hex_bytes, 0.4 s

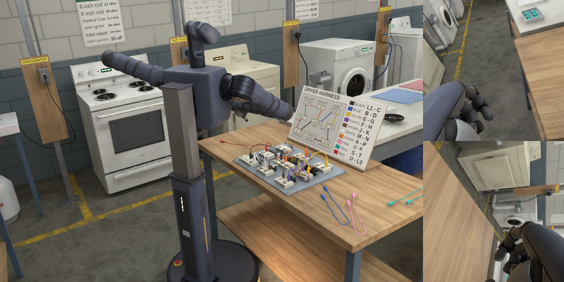R 149 726 2057, 63 77 12, -14 -5 99, 14, tips 18 27 106, 17 68 107, 7 44 74, -10 40 66, -21 39 60. L -273 594 2192, 23 94 -25, -73 0 -69, 14, tips 17 -27 106, 17 -67 108, 6 -44 74, -10 -40 66, -22 -39 60. Base. Camera 865, -3 38 92, 100 8 0

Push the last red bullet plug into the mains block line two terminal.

9C481B7A695EC3CA44DA4800800800800800800800800800800800800800800800800800800800800800D9F800800800800800800800800800800800800800800800800800800
